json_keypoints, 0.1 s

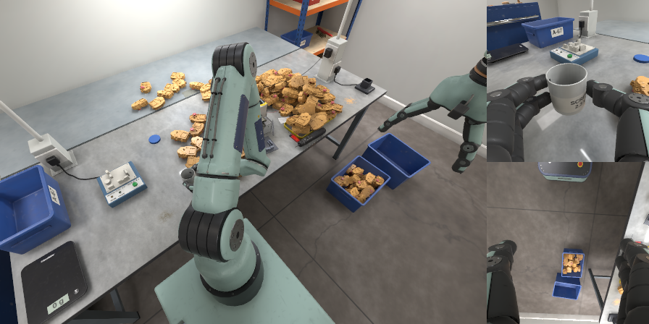R 592 51 432, 0 0 -100, 0 100 0, 152, tips 0 -92 177, 15 90 178, -15 90 178. L 133 543 113, -74 59 -33, 63 78 -1, 50, tips 0 36 176, 15 -36 178, -15 -36 178. Camera 16 58 827, 37 47 -80, 78 -62 0
{"right": {"points": [591.9, 51.0, 552.3, 591.8, -35.2, 432.3, 591.9, 137.1, 432.3], "thumb": [0.0, -91.8, 176.7], "index": [15.2, 90.1, 178.2], "middle": [-15.2, 90.1, 178.2]}, "left": {"points": [221.7, 472.0, 152.3, 154.9, 569.8, 112.5, 111.2, 515.5, 113.2], "thumb": [0.0, 36.4, 176.2], "index": [15.2, -35.7, 177.7], "middle": [-15.2, -35.9, 177.7]}}

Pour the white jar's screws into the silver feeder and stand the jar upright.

{"right": {"points": [591.6, 50.8, 552.6, 591.6, -35.2, 432.5, 591.7, 137.1, 432.6]}, "left": {"points": [260.4, 463.5, 165.0, 202.9, 564.5, 124.6, 163.0, 527.0, 124.6], "thumb": [0.0, 25.5, 173.9], "index": [15.2, -27.4, 176.1], "middle": [-15.2, -26.3, 175.9]}}
